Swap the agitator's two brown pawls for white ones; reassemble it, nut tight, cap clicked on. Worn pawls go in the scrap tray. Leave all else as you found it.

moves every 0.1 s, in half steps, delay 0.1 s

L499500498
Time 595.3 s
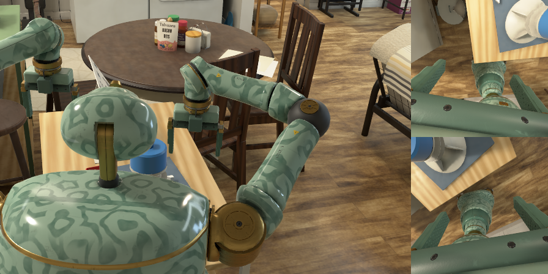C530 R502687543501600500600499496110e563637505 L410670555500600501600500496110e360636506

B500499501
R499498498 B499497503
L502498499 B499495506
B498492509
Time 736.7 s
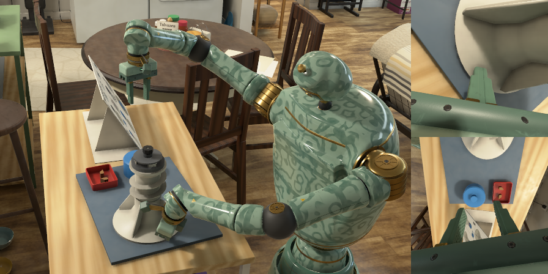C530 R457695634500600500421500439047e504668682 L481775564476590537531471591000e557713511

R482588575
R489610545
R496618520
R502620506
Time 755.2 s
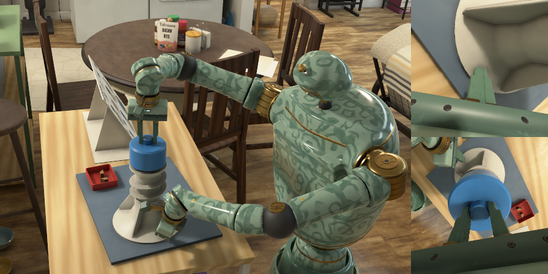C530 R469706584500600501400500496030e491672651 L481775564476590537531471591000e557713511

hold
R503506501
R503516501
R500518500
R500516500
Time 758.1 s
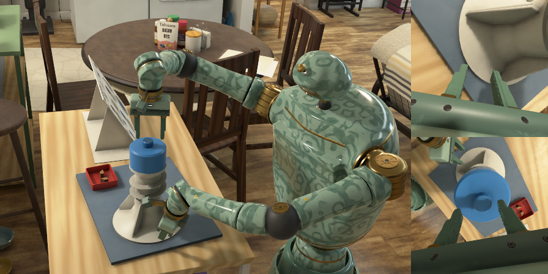C530 R472700586500600500400500496060e492669652 L483767561476590537531471591040e559708505

R585482550 L521442472
R575490545 L514462479
R562494535501500497500 L507482489
R543494524
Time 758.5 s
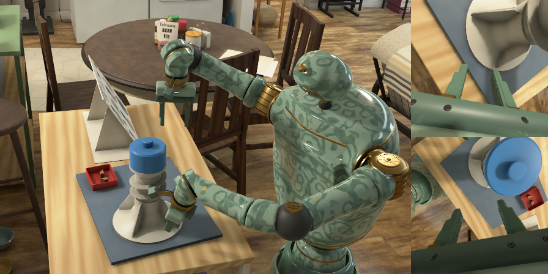C530 R490696596499600500400499496060e495669664 L488754554476590537531471591040e563701496

R521496512
hold
hold
hold
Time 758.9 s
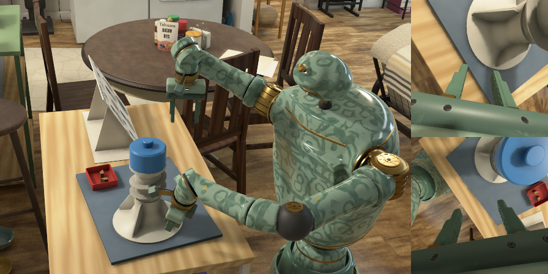C530 R495695600500600501400500496060e496669667 L488754554476590537531471591040e563701496

R503500501
hold
hold
hold
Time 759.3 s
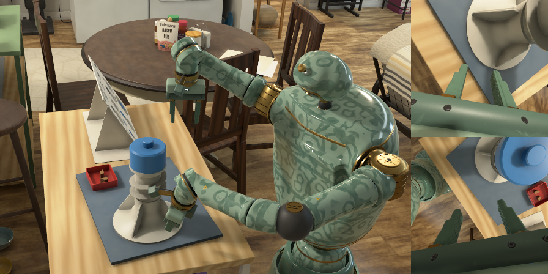C530 R495695600500600501400500496060e496669667 L488754554476590537531471591040e563701496

hold
hold
hold
hold
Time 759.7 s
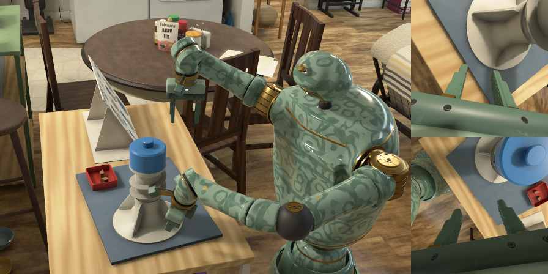C530 R495695600500600501400500496060e496669667 L488754554476590537531471591040e563701496

hold
hold
hold
hold
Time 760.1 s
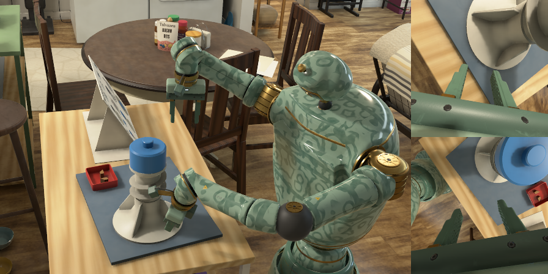C530 R495695600500600501400500496060e496669667 L488754554476590537531471591040e563701496

done
